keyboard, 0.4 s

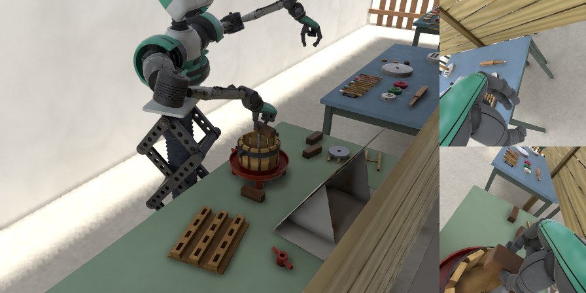R 145 723 1355, 0 99 15, 74 -10 66, 17, tips 15 25 124, 16 68 125, 6 45 63, -10 43 56, -22 42 51. L 415 540 1822, -1 100 0, -100 -1 -2, 33, tips 14 -23 124, 24 -70 125, 6 -70 125, -10 -41 66, -22 -39 60. Base. Camera 1695, -2 52 86, 100 3 0

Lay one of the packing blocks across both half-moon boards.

R> f61 x15 L> x1
